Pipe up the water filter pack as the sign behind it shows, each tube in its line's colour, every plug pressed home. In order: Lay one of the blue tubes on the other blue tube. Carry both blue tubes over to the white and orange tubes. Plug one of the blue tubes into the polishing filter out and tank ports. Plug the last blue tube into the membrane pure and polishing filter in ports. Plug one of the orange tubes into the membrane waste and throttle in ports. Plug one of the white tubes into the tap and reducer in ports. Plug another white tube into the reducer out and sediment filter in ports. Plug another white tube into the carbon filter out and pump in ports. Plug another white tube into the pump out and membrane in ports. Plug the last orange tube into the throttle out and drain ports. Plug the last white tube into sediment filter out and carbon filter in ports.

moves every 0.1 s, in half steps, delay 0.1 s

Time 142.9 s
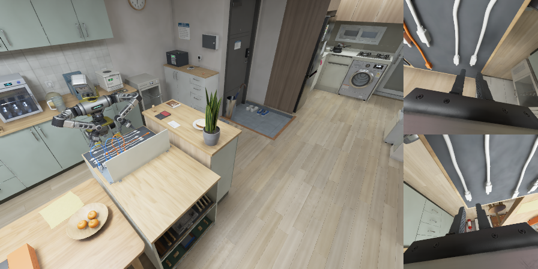C537 R234776568459582459571500429024e210691551 L314775648540582541429500571024e330698678

R502550500 L498554500
R500550500e507540496 L498552500500502500500
R500532500e498534493 L498534500
R500514500 L498516501
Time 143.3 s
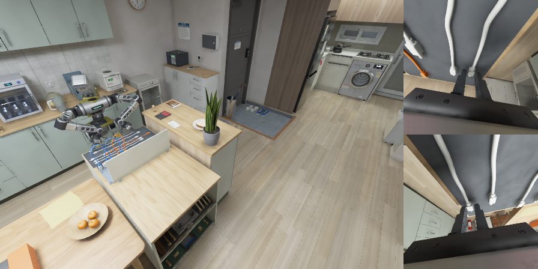C537 R234785568459582460571500429018e213699550 L313785648541582541430500571020e330705675

R500504500 L500504500
hold
hold
R500502500 L500502500
R500504500 L500504500
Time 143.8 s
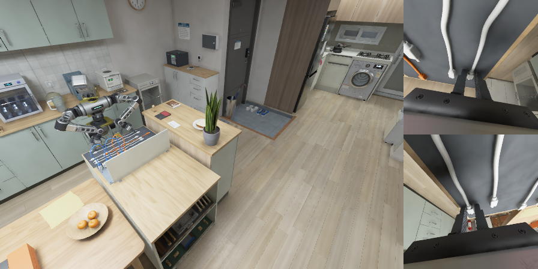C537 R234785568459582459571500429018e213699550 L313785648541582540430500571020e330705675

hold
hold
R500502500500500500481 L500502500500500500479
hold
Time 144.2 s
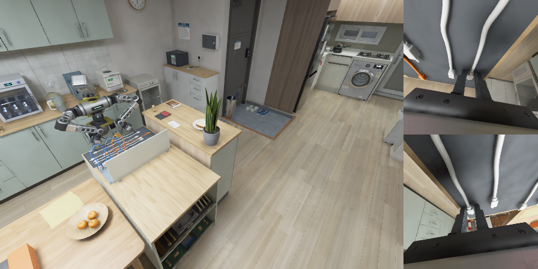C537 R234786568459582459571500429013e213699550 L313785648541582540430500571018e330705675

hold
hold
R502498500502502499500 L502500499498498500500
R503482503504504491500 L504484499490492500500
R503464503506506483500 L506464501480486497500
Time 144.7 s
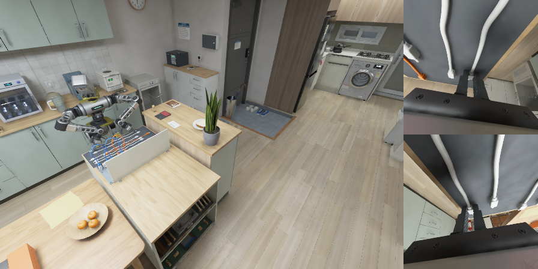C537 R234785568460583461570500428012e211698550 L314785648541582540429501570012e330705677

R503456503508510477500 L503456503474480498500
R505458503510512476500 L505458503472478497500
R508462502510512474500 L508462502470476497500
R510466500510512474500 L509466498470476497500
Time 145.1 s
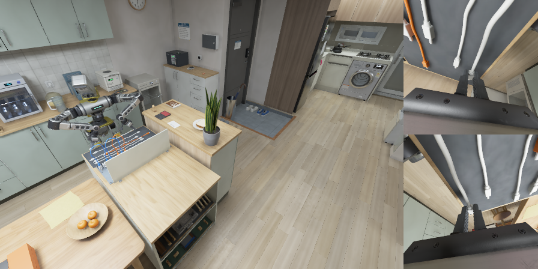C537 R236776569473591469564493423012e197693547 L315776648537588529419515557012e333699689

R513472497510512476500 L511472497472476497500
R515476496510512476500 L515476496470476495500
R522480495508512475500 L518482494470476497500
R526484496508512475500 L521484491470478497500
